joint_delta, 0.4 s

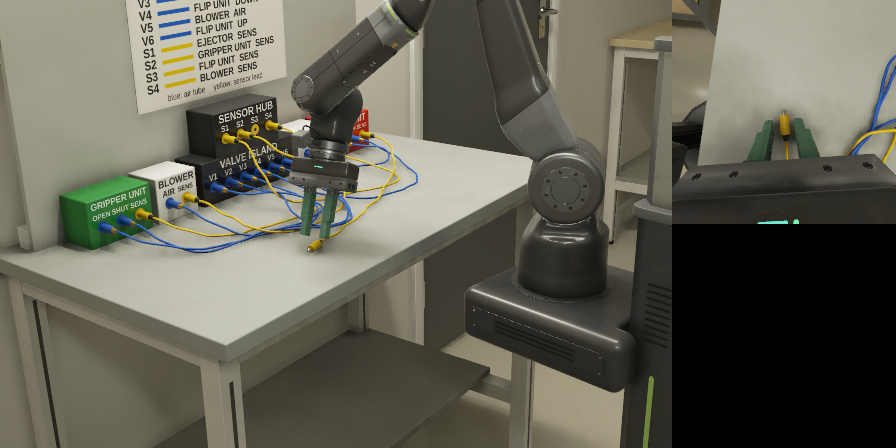R joints -32 30 100 32 49 -98, 393 250 35, -14 38 -91, 94 34 0, 26. Torso joints 406. Base. Camera -733 1213 589, 70 -63 -35, -68 -73 -4

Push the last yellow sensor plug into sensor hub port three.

R501524506514474477500 B500500500
